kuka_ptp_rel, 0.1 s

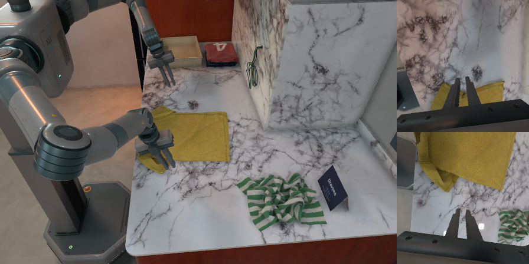R joints 91 58 -121 127 53 -57 -9, 524 -280 116, 31 9 -95, 95 1 31, 17. L joints 88 61 -117 128 53 -59 -12, 519 298 116, 31 -8 -95, 95 0 31, 17. Torso joints 884. Base. Camera 601 -1050 959, 3 75 -66, 100 -5 -1

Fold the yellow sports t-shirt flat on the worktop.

R: PTP_REL {A1 -0.04, A2 -0.41, A3 0.03, A4 -0.52, A5 0.35, A6 0.11, A7 -0.17}
L: PTP_REL {A1 -0.05, A2 -0.13, A3 -0.04, A4 -0.63, A5 0.38, A6 0.40, A7 -0.47}
SET_base({forward 10.3, left 6.2, turn_left 0.11})
